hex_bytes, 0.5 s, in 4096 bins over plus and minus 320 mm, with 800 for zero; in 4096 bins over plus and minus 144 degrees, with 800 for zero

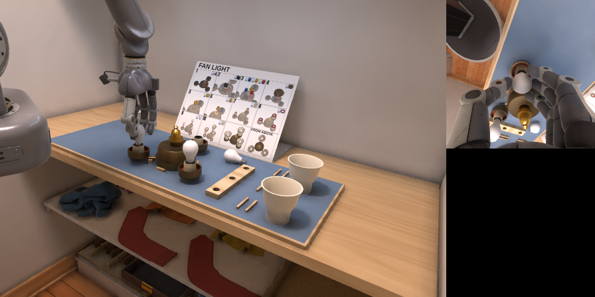R -230 324 911, 0 100 0, 17 0 99, 36, tips 0 -28 175, 30 20 176, 0 31 179, -30 19 176. Base. Camera 440, 2 38 93, 100 -6 0

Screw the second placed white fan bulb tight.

8128078037FC802B3BDCA8008008008007F98008007F67FB8007F7801800800800
